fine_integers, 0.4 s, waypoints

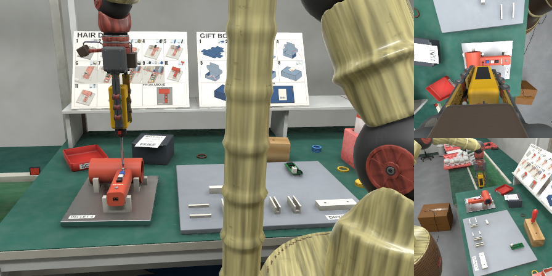R 492 522 225, -1 0 -100, -99 -17 1, 41. Base. Camera -377 196 475, 94 11 -32, 12 -99 1
49231,52228,22549,23957,-20268,-70,4131,0,0,0

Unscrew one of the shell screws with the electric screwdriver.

45573,51413,24218,23968,-20276,-56,3176,21,-3,0
